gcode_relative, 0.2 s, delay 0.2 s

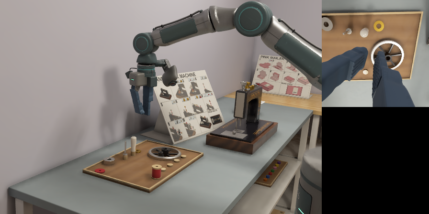R 696 -214 175, -2 -1 -100, -66 -75 2, 15. Base. Camera 498 1157 521, 10 -97 -23, -99 -11 5

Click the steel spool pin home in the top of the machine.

G91 G1 X15.8 Y16.5 Z-23.3 A0.2 B0.1 C0.8 S14.8
